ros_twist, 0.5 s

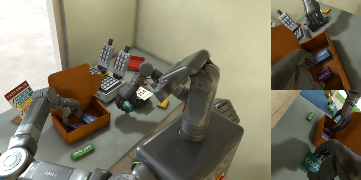R 471 -188 66, 0 0 -100, 20 98 0, 44, tips 15 15 124, 21 74 125, 4 74 125, -13 73 122, -28 71 109. L 556 75 76, 0 0 -100, -19 98 0, 52, tips 15 -13 124, 21 -79 125, 4 -81 125, -13 -81 122, -28 -83 110. Base. Camera -142 413 870, 53 -57 -63, -68 -73 8

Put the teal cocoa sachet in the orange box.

right_twist: {linear: {x: 0.076, y: 0.190, z: 0.097}, angular: {x: 0.00, y: 0.00, z: -0.14}}
right_gripper: {position: 0.030}
right_thumb: {thumb_x: 0.000, thumb_y: 0.000, thumb_z: 0.000}
right_index: {index_x: 0.000, index_y: 0.000, index_z: 0.000}
right_middle: {middle_x: 0.000, middle_y: 0.000, middle_z: 0.000}
right_ring: {ring_x: 0.000, ring_y: 0.000, ring_z: 0.000}
right_little: {little_x: 0.000, little_y: 0.000, little_z: 0.000}
left_twist: {linear: {x: -0.120, y: 0.050, z: 0.067}, angular: {x: 0.01, y: 0.01, z: 1.06}}
left_gripper: {position: 0.052}
left_thumb: {thumb_x: 0.000, thumb_y: 0.000, thumb_z: 0.000}
left_index: {index_x: 0.000, index_y: -0.003, index_z: 0.000}
left_middle: {middle_x: 0.000, middle_y: 0.000, middle_z: 0.000}
left_ring: {ring_x: 0.000, ring_y: 0.000, ring_z: 0.000}
left_little: {little_x: 0.000, little_y: 0.000, little_z: 0.000}
cmd_vel: {linear: {x: 0.000, y: 0.000}, angular: {z: 0.000}}
